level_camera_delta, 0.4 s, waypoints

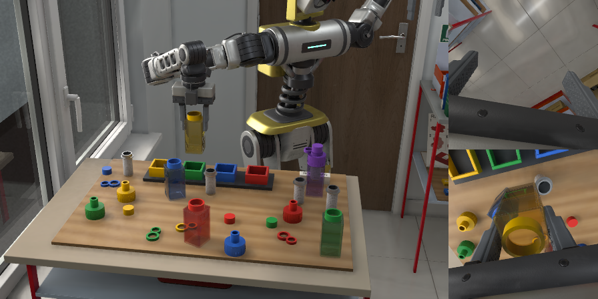R -82 628 1524, 0 100 0, 99 -1 -15, 50. L 640 392 1885, 0 100 0, 88 0 48, 110. Base. Camera 847, 0 42 91, 100 0 0

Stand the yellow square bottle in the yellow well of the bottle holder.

R415506578501500500496 L500500500 B500500500
